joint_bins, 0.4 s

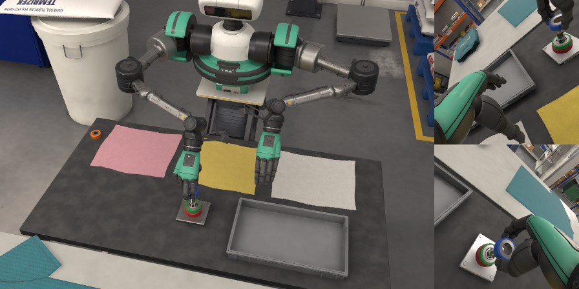R joints 93 22 -94 87 52 -71 72, 591 -4 119, 0 0 -100, 100 1 0, 40, tips 16 19 124, 24 73 125, 6 75 125, -10 42 56, -22 42 51. L joints 102 69 -102 130 53 -68 70, 460 200 138, 0 0 -100, -100 0 0, 96, tips 15 12 123, 21 -106 124, 4 -106 125, -13 -107 122, -28 -104 102. Torso joints 262. Base. Camera 1518 296 1193, -72 -17 -67, -24 97 1

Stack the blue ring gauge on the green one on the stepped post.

125 126 127 126 125 130 129 67 128 128 128 128 128 128 128 128 128 128 128 128 128 128 128 128 128 128 128 128 128 128 255 128 128 128 128 128 128 128 128 128 128 128 128 128 128 128 128 128 128 128
